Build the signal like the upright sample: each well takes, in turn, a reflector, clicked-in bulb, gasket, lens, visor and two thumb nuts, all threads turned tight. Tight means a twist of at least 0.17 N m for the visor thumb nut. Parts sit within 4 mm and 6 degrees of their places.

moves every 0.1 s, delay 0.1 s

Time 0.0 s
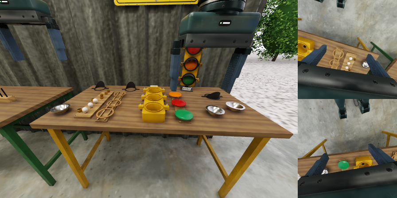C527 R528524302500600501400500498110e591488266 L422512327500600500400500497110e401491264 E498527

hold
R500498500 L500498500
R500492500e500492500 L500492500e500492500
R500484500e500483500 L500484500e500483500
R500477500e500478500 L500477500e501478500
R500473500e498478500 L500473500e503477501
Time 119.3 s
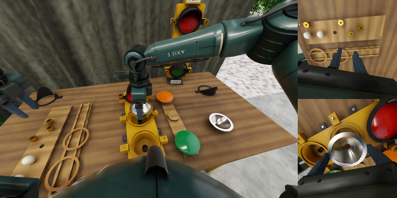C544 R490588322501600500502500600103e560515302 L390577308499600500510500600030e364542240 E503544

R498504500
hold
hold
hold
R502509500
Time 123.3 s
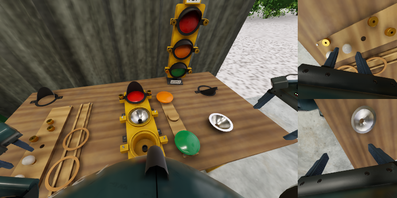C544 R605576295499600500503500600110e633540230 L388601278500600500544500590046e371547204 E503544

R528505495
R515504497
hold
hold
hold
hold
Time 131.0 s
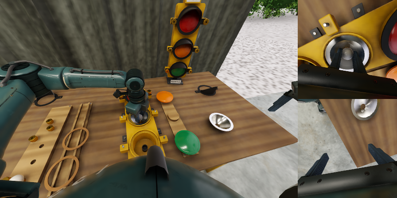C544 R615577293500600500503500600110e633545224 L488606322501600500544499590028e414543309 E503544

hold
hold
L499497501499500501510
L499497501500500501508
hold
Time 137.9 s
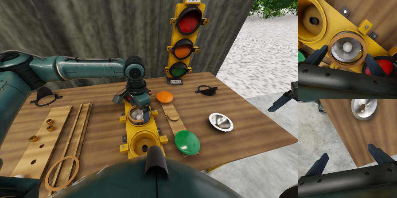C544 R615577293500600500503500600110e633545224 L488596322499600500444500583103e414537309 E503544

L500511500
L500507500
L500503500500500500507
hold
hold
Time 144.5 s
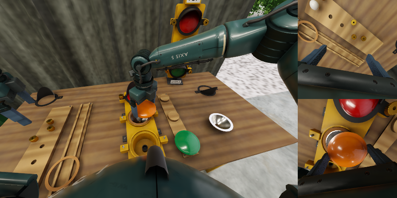C544 R493591323500600500566499575103e562513301 L391576308500600500444500583110e364542241 E503544

R487507496
R496502499
hold
hold
R501505500
R502510500
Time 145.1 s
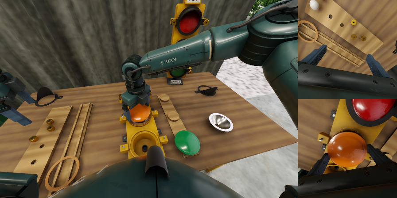C544 R488594322500600501566500575103e556515302 L391576308500600500444500583110e364542241 E503544

R502512500
R501511500
R500507500
R500502500500500500510
hold
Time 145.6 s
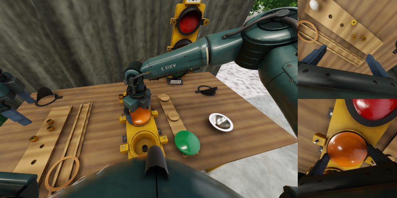C544 R489599322500600500566500575103e556517303 L391576308500600500444500583110e364542241 E503544

hold
hold
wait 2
R500489500 L495502509502494498460
R503478500 L489505519503487496460
R518475497 L482508529505478495460
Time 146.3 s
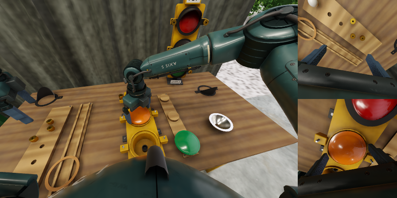C544 R489596322500600500566500575110e556517303 L389576311502600502439500579105e364542241 E503544

R535477493 L476510539507471494460
R546481491 L473511543509468494460
R550486490e546487484 L472513545510467494460
R551489489e548489480 L471513546511467496460
R552490489e549494478 L469513546512466497460
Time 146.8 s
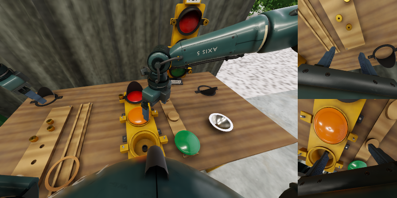C544 R510585317499600501566500575110e575509297 L376582332508598519406500535060e364542246 E503544

R552492489e549498475 L469512545512466499467
R553492489e547501472 L468513545512466500500
R552493489e545504469 L467513545512466502500e506497524
R552493490e543507466 L466513545512466503500
R552493490e542510463 L466512544512467504500
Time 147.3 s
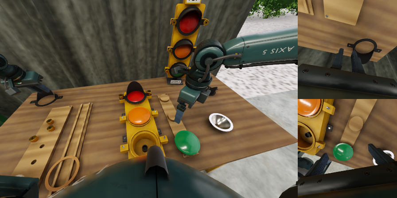C544 R538581311499600501566500575110e602508282 L359589356489591540404500474022e367541257 E503544

R552494490e539514461 L467515542510467506500
R552495489e536517459 L467516541509468507500
R552495490 L469516538508470507500
R552495490 L476515528507476506500
R553495489 L485513519504484505500
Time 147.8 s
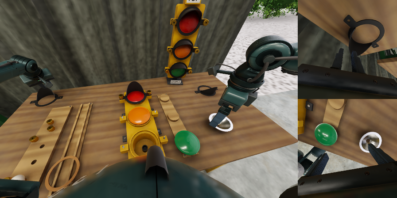C544 R566578305499600501566500575110e623517259 L342598378457581539433500425022e377543280 E503544

R553495489 L492508509502492503500
R554496490
R554497490
R553497490
R553499490
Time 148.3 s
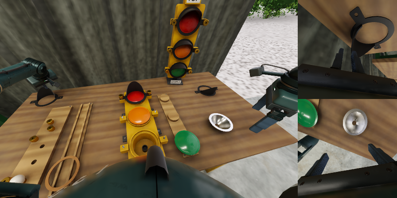C544 R594576298499600500566500575110e632534237 L339601381450579536442501419022e384545289 E503544

R551500491
R540503493
R528505495
R514503498
R505501500
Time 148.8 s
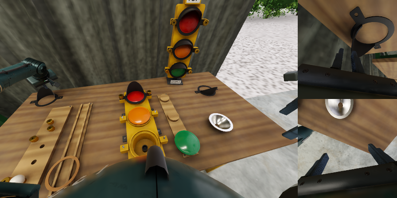C544 R615577294499600500566501575110e633545225 L339601381450579536442501419022e384545289 E503544

hold
hold
L501505496500501500500
L502511492500502501500
L501513491500502501500
L501514494
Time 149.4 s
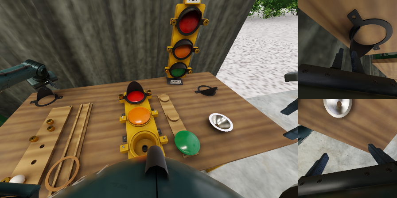C544 R615577294500600500566500575110e633546225 L340603379450578537440500420022e382546286 E503544

L501515497499501500500
L500516499
L500514500
L500512500
hold
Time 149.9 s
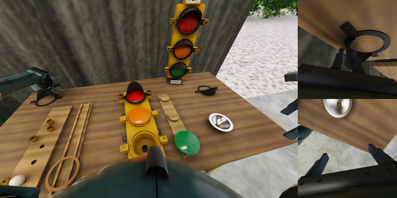C544 R615577294500600500566500575110e633546225 L340611378451579537439499421022e381549286 E503544

L500502500
hold
L500500500500500500478
hold
hold
hold
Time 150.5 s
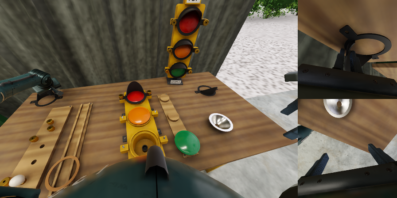C544 R615577294500600500566500575110e633546225 L340613378451579537439499421012e382550286 E503544

hold
hold
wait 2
L500490500
L503478500
L517470495
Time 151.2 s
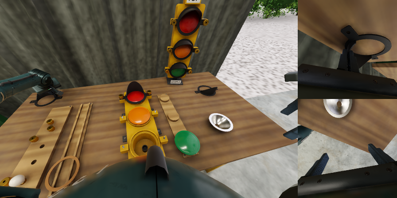C544 R615577294500600500566500575110e633546225 L340611378451579537439499421004e381549285 E503544

L533468490
Re501500500 L544473487500501500500e487484482
L550480486
L553485485
L554486485
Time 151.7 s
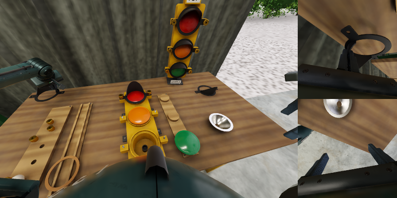C544 R615577294500600500566500575110e633545225 L357596373451578538438500421004e375542278 E503544

L553488484
L553490485499501500500e502495503
L555491485e505494508
L555491484e508493512
L554492484
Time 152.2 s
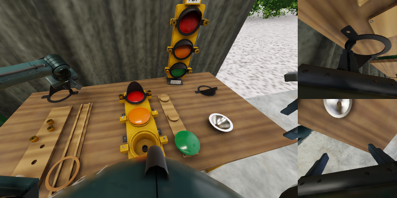C544 R615577294500600500566500575110e633545225 L386590364451578539438500422004e376540278 E503544

L555493485
L555494485499501500500
L555494485e520494524
L554494485500501500500e523492525
L554494485
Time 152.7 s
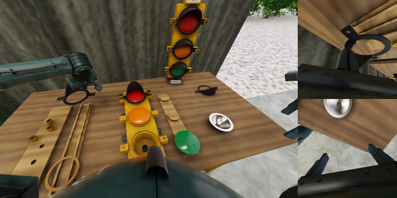C544 R615577294500600500566500575110e633545225 L416586356452579539437500422004e383536288 E503544

L554496484
L553497485e534491527
L555496485499501500500e541477526
L554496485e546471523
L554498484e549470519
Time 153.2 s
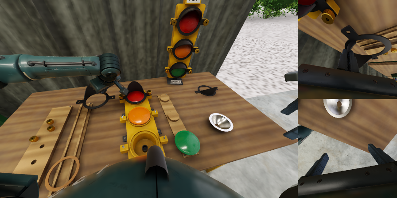C544 R615577294500600500566500575110e633545225 L445584347452579539436500423004e400531301 E503544

L554499485500501500500e553467514
L553500485e555475511
L553501485e553489510
L552504485e554491506
L550507486e553494503
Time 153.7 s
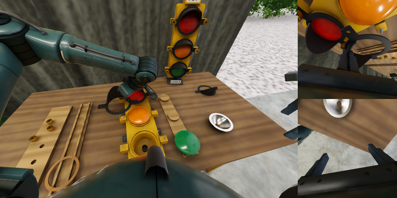C544 R615577294500600500566500575110e633545225 L474583338452578540436500423004e429518309 E503544

L539510489
L526512493500501500500
L513509497
hold
hold
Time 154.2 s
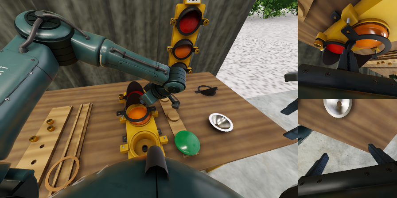C544 R615577294500600500566500575110e633545225 L493588333453579540435500424004e448519310 E503544

hold
L504501498500498500500
L508503496500497500500
L506507497
L502511499
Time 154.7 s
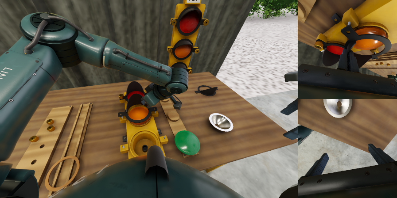C544 R615577294500600500566500575110e633545225 L495589332452579539437500422004e450520310 E503544

L500512500
L500509500
L500505500
hold
hold
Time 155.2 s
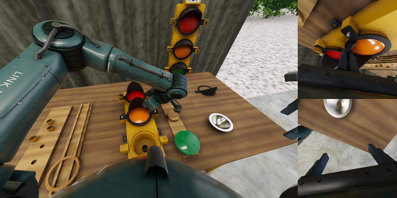C544 R615577294500600500566500575110e633545225 L495594332452579539437500422004e451523311 E503544

L500500500500500500516
hold
hold
hold
hold
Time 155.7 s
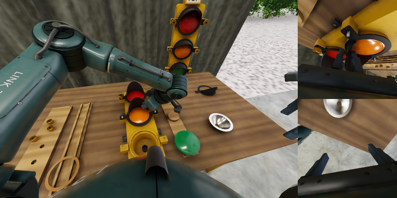C544 R615577294500600500566500575110e633545225 L495594332452579539437500422020e451522311 E503544

hold
L500490500
L500473500e495482495
L492462499499500499500e489466489
L479463497498499497500e474465488
L465473496497498496517e457477491
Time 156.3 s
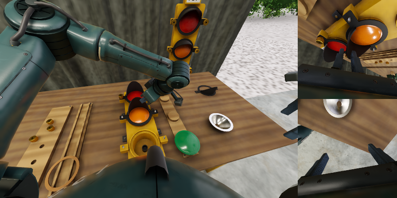C544 R615577294500600500566500575110e633545225 L492582332453580538437500422020e449514309 E503544

L455485495495498494500e445490492
R500500500 L450495495495498494500e439498490
L450501494495497494500e440503487
L450504494495497494500e441506483
L449507495495498494500e442509478
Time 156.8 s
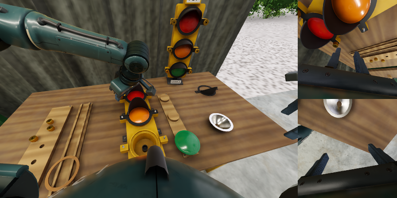C544 R615577294500600500566500575110e633545225 L468577329461587529440500420037e420509303 E503544

L449509495495498493500
L450509494495498493500
L451510494496498494500
L451511495496497494500
L452512495495497494500
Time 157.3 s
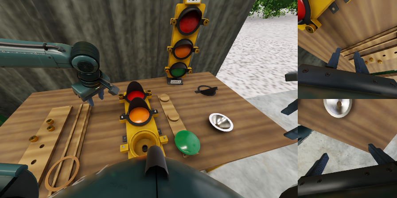C544 R615577294500600500566500575110e633545225 L440582327471594520443501418037e389517288 E503544

L451512495495498494500e465522459
L451513495496498493500e470522457
L452513496496498493500
L452514496496498494500
L452515495496498494500
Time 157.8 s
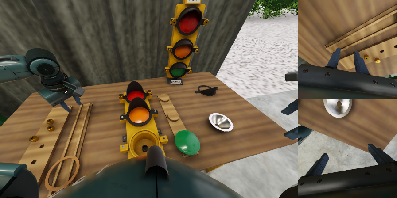C544 R615577294500600500566500575110e633545225 L413589324483598511447500415037e371530266 E503544

L452516495496498494500
L452516496496498494500
L453517496497498494500
L454518496497498494500
L460517496497498495500
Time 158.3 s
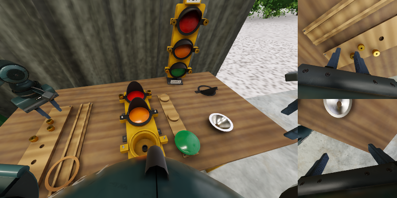C544 R615577294500600500566500575110e633545225 L387598322495600503450500413037e365541250 E503544

L472515498498499496500
L484511499499499498500
L494505500
L499501500
hold
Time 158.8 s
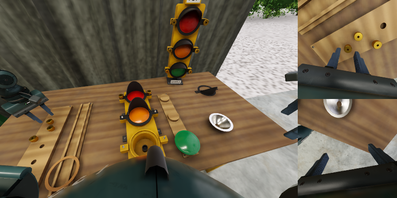C544 R615577294500600500566500575110e633545225 L376604321500600500452500412037e364543246 E503544

hold
L500505499
L500510498
L500513499
L500513500
L500511500
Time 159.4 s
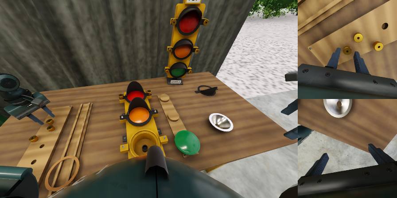C544 R615577294500600500566500575110e633545225 L376607320500600500452500412037e364543246 E503544

L499508500
L500504500
L500502500
hold
L500500500499500500463
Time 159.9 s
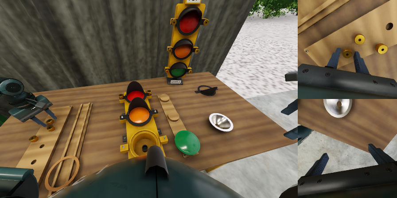C544 R615577294500600500566500575110e633545225 L376611320500600500452500413037e364543247 E503544

hold
L500500500500500500500
hold
hold
hold
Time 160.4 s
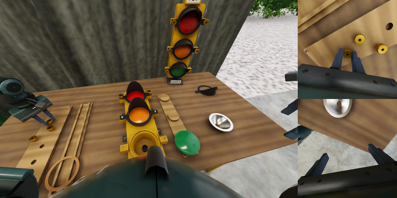C544 R615577294500600500566500575110e633545225 L376611321500600500452500413023e364543247 E503544

L504490500
L512480500
L529476500500499500500
L543477499500498500500
L551479499500498500500
